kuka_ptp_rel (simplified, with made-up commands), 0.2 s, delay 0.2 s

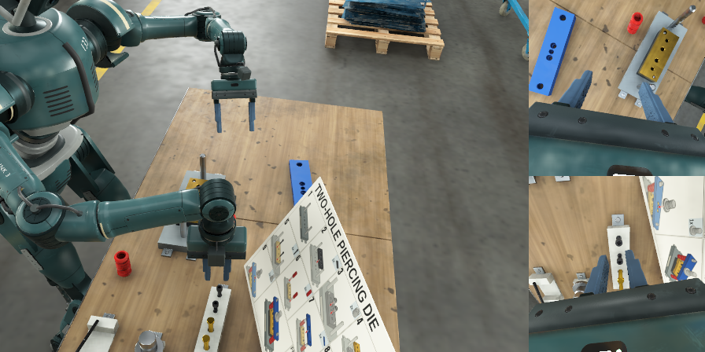R joints 76 26 -66 61 -110 100 -83, 595 -217 106, -1 -1 -100, 92 40 -1, 26. L joints 71 58 -61 115 -91 74 -5, 463 165 185, 27 -45 -85, -86 -51 0, 72. Torso joints 377. Base. Camera 876 -784 925, -24 71 -66, 93 37 6

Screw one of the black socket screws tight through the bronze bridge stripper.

R: PTP_REL {A1 0.00, A2 -0.02, A3 0.00, A4 -0.06, A5 0.00, A6 -0.01, A7 -0.03}
L: PTP_REL {A1 0.07, A2 1.70, A3 1.12, A4 -2.35, A5 2.15, A6 0.60, A7 -2.61}
